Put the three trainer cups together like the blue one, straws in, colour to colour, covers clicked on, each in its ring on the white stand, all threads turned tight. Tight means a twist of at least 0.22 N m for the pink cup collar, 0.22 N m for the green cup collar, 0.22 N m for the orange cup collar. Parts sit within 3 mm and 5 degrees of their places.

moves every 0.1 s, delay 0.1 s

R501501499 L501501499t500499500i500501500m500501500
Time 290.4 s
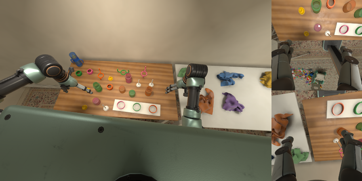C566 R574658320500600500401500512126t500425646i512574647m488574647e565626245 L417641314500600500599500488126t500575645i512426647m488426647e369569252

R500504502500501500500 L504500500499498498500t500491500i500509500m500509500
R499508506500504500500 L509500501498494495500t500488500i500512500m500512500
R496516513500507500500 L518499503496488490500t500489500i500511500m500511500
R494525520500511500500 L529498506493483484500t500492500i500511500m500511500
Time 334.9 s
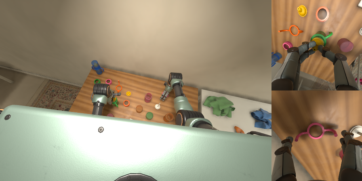C566 R569706340500600500448500415126t500424645i512574647m488574647e563618267 L459681317501599517500517401005t500511645i512490646m488489647e452625228

hold
hold
hold
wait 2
R499501501
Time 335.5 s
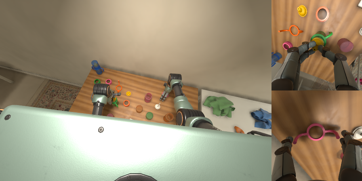C566 R569707340500600500448500415126t500424645i512574647m488574647e563618267 L460681317502599517500517401005t500511645i512490646m488489647e452625228

hold
L500503498
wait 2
R500501499
R500502499t500505500i500496500m500496500
R501503500t500513500i500488500m500488500
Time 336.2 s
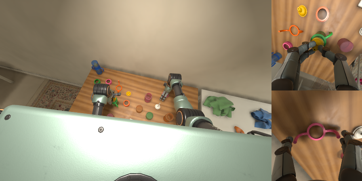C566 R568707341500600500448500415126t500424645i512574647m488574647e563618268 L460681317502599517500517401005t500511645i512490646m488489647e452625228

R501503500500501500500t500504502i500498501m500498501
Rt500501500i500499500m500500499
Rt500497500m500497499
Rt500497499i500501499m500497499
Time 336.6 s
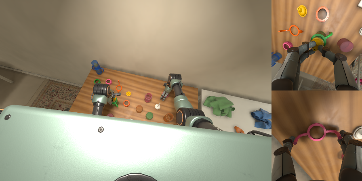C566 R569708341500600500447500415120t500431646i512568647m488567647e563617268 L460681317501599517500517401005t500511645i512490646m488489647e452625228

Rm500496499
Rt500503500i500499500m500500501
Rt500508501i500495501m500497501
Rt500505500i500495500m500498500
Ri500499500
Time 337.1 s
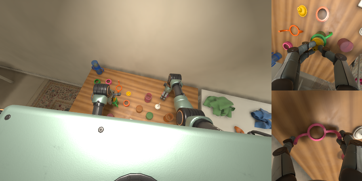C566 R569708341500600500447500415115t500433646i512567647m488563647e563618268 L460681317502599517500517401005t500511645i512490646m488489647e452625228

Rt500501500i500498501m500501500
Rt500505502i500496502m500499501
L500501499500500500500
Rt500506501i500494501m500496500
Rt500504500i500493501m500497500
hold
Rt500505500i500492501m500499500 Lt500495498
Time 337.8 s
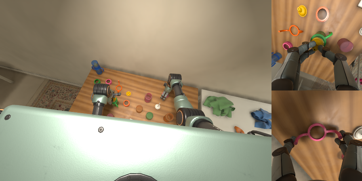C566 R569708340500600500447500415112t500434646i512567647m488559648e563618268 L460681317501599517500517401005t500511645i512490646m488489647e452625228

R499497499t500506501 L500502499500501500500t500498499i500501499m500502499
R498493499501501501500 L500503498t500501500i500499500m500499500
R495487498500504506500 Lt500502500i500498500m500498500
R492482496499509511500 L500502498499500500500t500503500i500497500m500497500
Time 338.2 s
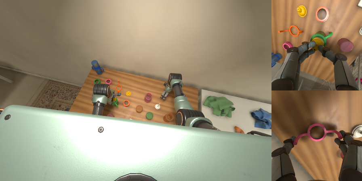C566 R568706340498600500446500416111t500434646i512567646m488559648e563618267 L460681317502599517499517401006t500512645i512489646m488488647e452625228

R486473495499513518500 L500500498t500505500i500496500m500496500
R479466492498516524500 L499497499t500511500i500489500m500489500
R472461490497517529500 L499491499t500517500i500479500m500480500
R467460488496516531500 L500485499i500483500m500484500
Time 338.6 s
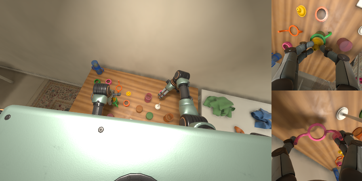C566 R560693338471596501433480428111t500435646i512567646m488559648e567621261 L459680317501599516499516401021t500520645i512482646m488481647e452625228

R462461486495514533500 L505484499500501497500i500491500m500492500
R458463486494512534500 L511487500499504494500t500503500i500499500m500499500
R457464486493510536500 L523494500497509488500t500509500i500493500m500493500
R457464486492510536500 L534501499496513482500t500514500i500487500m500487500
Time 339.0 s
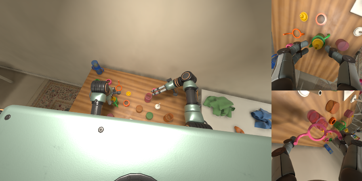C566 R540674332426567504442439446111t500435646i512567646m488559648e572624252 L465674317512598514494515401046t500532645i512469646m488469647e451626230

R462461487491509536500 L544505498495516476500
R467456487490508537500 L551505498495518471500
R476457489491507535500 L552500498495519467500
R483462491492506530500 L549493498496517464500
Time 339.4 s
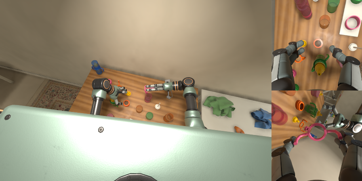C566 R526655327403524509475411462111t500435646i512567646m488559648e572625245 L486675316550586499475514404070t500544645i512457646m488457647e448627237

R490471493493504523500 L542484500497514463500
R495480495495503515500 L535476503498511462500
R498490497498501508500 L526469508499507462500
R499497499 L519464512500504462500
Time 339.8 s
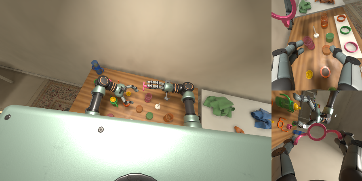C566 R524645325401502512494405469111t500435646i512567646m488559648e571626242 L502666317583554486469525408071t500545645i512457646m488457647e444627245

L510463515500501465500
L504465516500499469500
L500473513500498477500
L498482509501497485500
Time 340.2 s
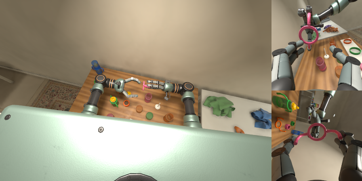C566 R524645325401500512496405469111t500435646i512567646m488559648e571626242 L506650323598510485482537409071t500545645i512457646m488457647e441626254

L498490505501498492500
hold
hold
hold
L503500499
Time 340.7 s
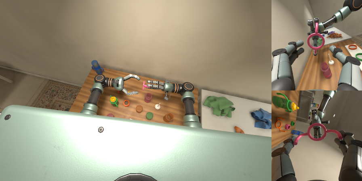C566 R524645325401501512496405469111t500435646i512567646m488559648e571626242 L505646325599500487488539409071t500545645i512457646m488457647e440626256

L505500499500499499500
L509499498
L512498497499499499500
L515498497
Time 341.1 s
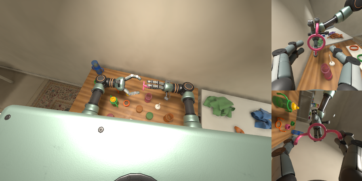C566 R524645325401501512496405469111t500435646i512567646m488559648e571626242 L509645325599499489490539408071t500545645i512457646m488457647e443626255

L516500497500499500500t500496500i500504500m500504500
L513501498t500489500i500511500m500511500
L509501498t500496500i500503500m500503500
L504500498t500498500i500502500m500502500
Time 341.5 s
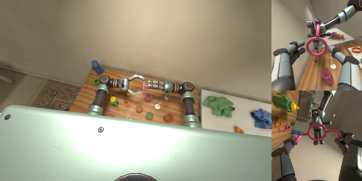C566 R524645325401500512496405469111t500435646i512567646m488559648e570626242 L514645325599499489491539408059t500539645i512462646m488462647e446626254

Lt500499500i500501500m500501500
Lt500493499i500506499m500506499
Lt500488498i500509499m500510499
Lt500499500i500500501m500501500
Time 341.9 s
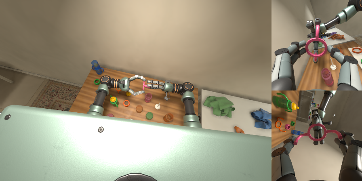C566 R524645325401501512496405469111t500434646i512567646m488559648e571626242 L514645324599499489491539408054t500536645i512465646m488465646e447626254

Lt500496500i500503500m500504500
Lt500490499i500507499m500508499
Lt500486497i500510498m500511498
hold
L499501500t500486497i500511498m500512498
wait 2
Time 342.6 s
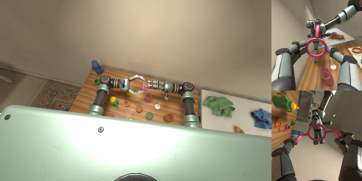C566 R524645325401501512496405469111t500434646i512567646m488559648e571626242 L514645324599499489491539408052t500535645i512466646m488465647e447626254

hold
Rt500503501i500496501 L499501499501500499500
R500500498499500501500t500501500i500500501
Rt500499500i500502500m500502500
R500501498500500500500t500497500i500503500m500503500
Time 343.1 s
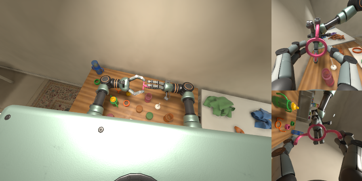C566 R523645325401500512496405470113t500433645i512568646m488559648e571626242 L514645324599498489491540409052t500535645i512466646m488465647e447626254

R503501498t500496500i500504500m500505500 L496501500500500501500
R509500498t500502500i500495500m500498499 L492502501
R519499496t500503500i500487500m500491499 L488508503501501505500
R528498494499500500500t500503500i500487500 L488517506502503511500
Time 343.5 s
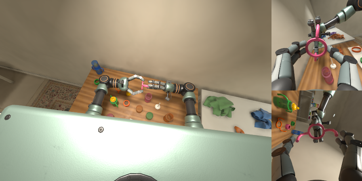C566 R528644325401500512496405470111t500433645i512564647m488558647e574626241 L511646325599501489489540409052t500535645i512466646m488465647e445626255

R534497492498500501500i500488500m500489499 L489528511504505519500
R535497492498500501500i500487500m500490500 L491537515505506525500
R529498493498500501500i500487500m500495500 L491543519506507531500
R519498495i500494500m500496500 L489543522507508534500
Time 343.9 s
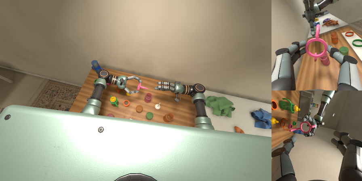C566 R541643322401500512497404472097t500434646i512548646m488547647e584624239 L507661331592535482468538413052t500535645i512466646m488465647e445624265

R509499496t500501500i500499500m500499500 L482539525508508537500
R502500498t500509501i500498500m500496500 L475533527507507537500
Rt500509500m500498500 L468525529507506537500
R499500499t500515500 L463516531507506537500
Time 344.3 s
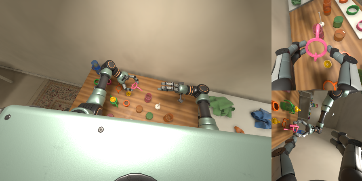C566 R544642321401500512497404473090t500438646i512546646m488544647e586623238 L498675341564574479445525420052t500535645i512466646m488465647e450621274

Rt500508500m500499500 L459506533507506538500
Rt500506500i500496500m500497500 L459497532507505536500
Ri500499500m500501500 L462491529506503533500
Rt500505499m500501500 L466489525505502528500
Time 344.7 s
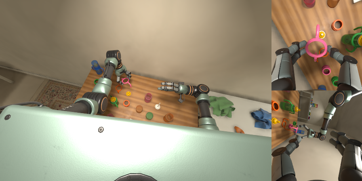C566 R544642321401499512497404473077t500449646i512543646m488543646e586623238 L478677357511598484432496427052t500535645i512466646m488465647e458613287

Rt500506499 L475489518504502520500
Rt500503500i500498500m500498500 L483492511503502513500
Rt500503500i500501500m500501500 L491497504
L497499501501500502500
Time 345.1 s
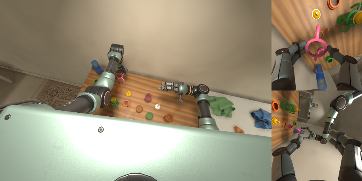C566 R544642321401499512497404473072t500453645i512543646m488543646e586623238 L470673362491599488433485428052t500535645i512466646m488465647e460610291

Rm500501500
hold
B499500499
B495498491
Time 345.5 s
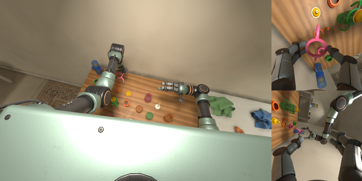C566 R544642321401499512497404473072t500455645i512544646m488544646e586623238 L470673363490599489433485427052t500535645i512466646m488465647e461610291

B486496477
B476493461
B468491447
B462489437
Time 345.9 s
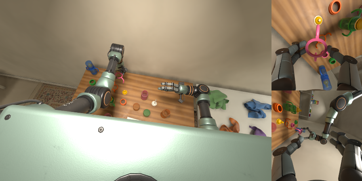C566 R544642319401500512497404473072t500455645i512544646m488544646e587623235 L470673361490599488433485427052t500535645i512466646m488465647e461610288

B458488430
B457489429
B461490434
B465491441
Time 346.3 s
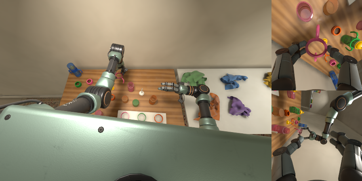C566 R543642321401499512497404473072t500455645i512544646m488544646e584623243 L470673363490599489433485427052t500535645i512466646m488465647e457610293

B473492453
B481495468
B491497484
hold
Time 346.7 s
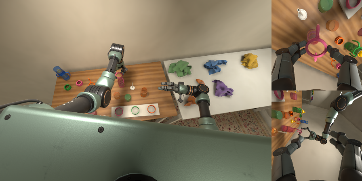C565 R543642322401499512497404472072t500455645i512544646m488544646e585623240 L470673364490599489433485427052t500535645i512466646m488465647e460610293

hold
hold
hold
hold
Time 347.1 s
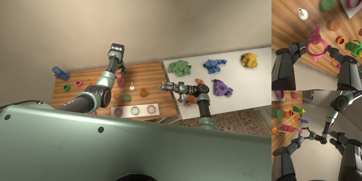C566 R544642321401500512497404473072t500455645i512544646m488544646e586623237 L470673362490599488433485427052t500535645i512466646m488465647e461610290

hold
hold
hold
hold
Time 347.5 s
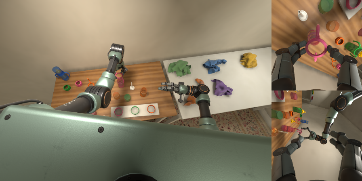C566 R544642321401499512497404473072t500455645i512544646m488544646e586623239 L470673363490599489433485427052t500535645i512466646m488465647e460610292

L499508500
L499514499
L499520499
L499523500
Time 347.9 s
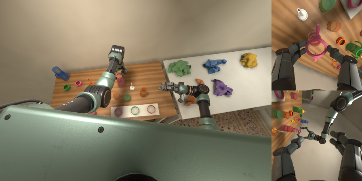C566 R544642321401499512497404473072t500455645i512544646m488544646e586623238 L470678363490599488433485427052t500535645i512466646m488465647e460609292

L499522500
L499518500
L499510500
hold
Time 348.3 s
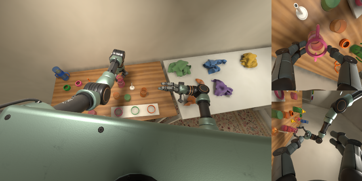C566 R544642321401500512497404473072t500455645i512544646m488544646e586623238 L470685363490599488433485428052t500535645i512466646m488465647e460608294

hold
hold
L499501498
L499503497
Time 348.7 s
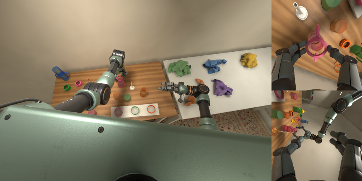C566 R544642321401499512497404473072t500455645i512544646m488544646e586623238 L470685363490599489433485427052t500535645i512466646m488465647e460608294

L500505496501500500500
L500505496502500500500
L500505497
L499504498
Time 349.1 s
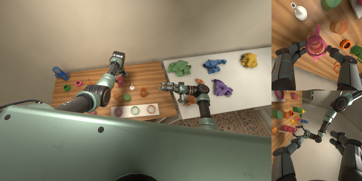C566 R544642321401499512497404473072t500455645i512544646m488544646e586623238 L470687362490599490433486427052t500535645i512466646m488465647e460609292

L498503498
L497502498501500499500
L498502498504500496500
L498503497506500494500
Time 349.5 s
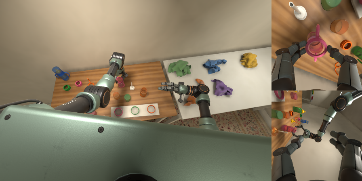C566 R544642321401499512497404473072t500455645i512544646m488544646e586623238 L469688361492599493433489427052t500535645i512466646m488465647e459611290

L498503497507500493500
L498503498507500494500
L499505499
R500501499 L500507500502500499500
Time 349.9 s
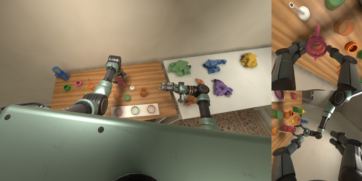C566 R544642321401500512497404473072t500455645i512544646m488544646e586623238 L469689361500600501432501426052t500535645i512466646m488465647e457616284

L501507501501500499500
L500506500
L500506499
L499506499
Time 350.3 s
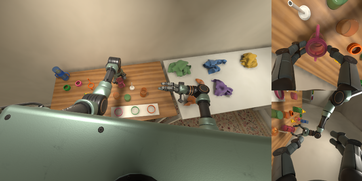C566 R544642321401499512497404473072t500455645i512544646m488544646e586623238 L469692361501600502432502426052t500535645i512466646m488465647e456616284

L500506499
L499506499
L500504499
hold
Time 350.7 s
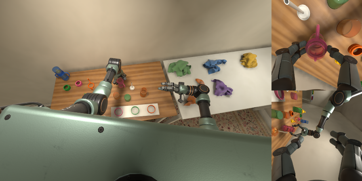C566 R544642321401500512497404473072t500455645i512544646m488544646e586623238 L469694361501600502432502426052t500535645i512466646m488465647e456615284

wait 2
Lt500492499i500506499m500507499
L499500499500501500500t500499500i500501500m500501500
L499498499t500501500i500499500m500499500
L499495499500500500500t500502500i500497500m500497500
